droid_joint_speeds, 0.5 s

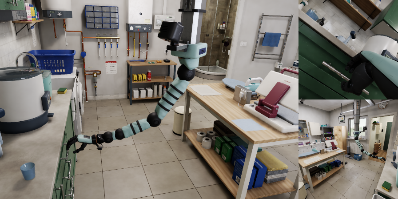R joints 42 26 52 0 6 0, 558 -487 52, 55 -50 -67, 49 -45 74, 34, tips 15 22 124, 23 71 125, 5 72 126, -13 71 122, -33 73 110. Torso joints 241. Base. Camera 1289 544 872, -79 -50 -37, -55 84 4

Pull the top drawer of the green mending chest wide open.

[0.00, 0.28, -0.58, 0.00, 0.32, 0.00, 0.65, 0.000, 0.000, 0.000, 0.000, 0.000, 0.000, 0.000, 0.000, 0.000, 0.000, 0.000, 0.000, 0.000, 0.000, 0.000, 0.000, 0.000, 0.000, 0.000]
